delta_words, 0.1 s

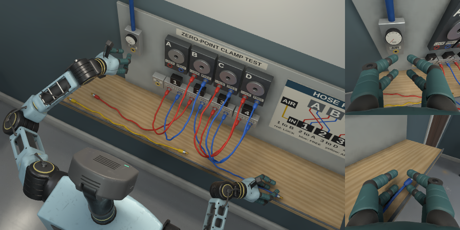R 400 1529 631, 89 40 20, 22 -1 -98, 17, tips 19 -17 131, 19 17 131, -19 16 131, -19 -17 131. L -151 1235 1006, 49 53 69, 82 0 -58, 17, tips 19 17 131, 19 -16 131, -19 -17 131, -19 17 131. Base. Camera 1559, 2 85 53, 100 -2 0

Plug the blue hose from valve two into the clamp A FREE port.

R left 1 down 4 tipaway 0 close 9t500504500i500495500m500496500r500504500 L right 1 open 1t500500500i500500500m500500500r500500500 B500500500
